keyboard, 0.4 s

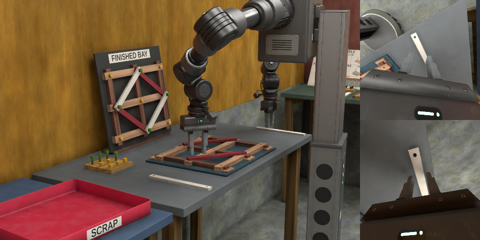R 433 600 2693, 0 100 0, 57 0 82, 33. L 59 500 1837, 0 100 0, -95 0 -30, 33. Base. Camera 1432, 0 21 98, 100 0 0

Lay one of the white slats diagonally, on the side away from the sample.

R> f16
